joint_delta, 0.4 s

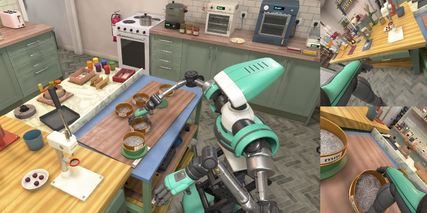R joints 71 76 -72 115 -130 65 -119, 516 -331 50, -1 0 -100, 97 -26 -1, 96, tips 17 -23 117, 21 118 118, 4 117 119, -13 113 118, -28 109 99. L joints 52 68 -2 113 71 -103 22, 459 380 295, 0 0 -100, -100 0 0, 96, tips 15 12 123, 21 -106 124, 4 -106 125, -13 -107 122, -28 -104 102. Torso joints 235. Base. Camera 607 881 1051, -15 -80 -57, -99 17 2

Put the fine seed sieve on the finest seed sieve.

R529502528517529543487500t497512504i500485506m500490503r501495502l500497502 L499500500500500500500500 B500500500
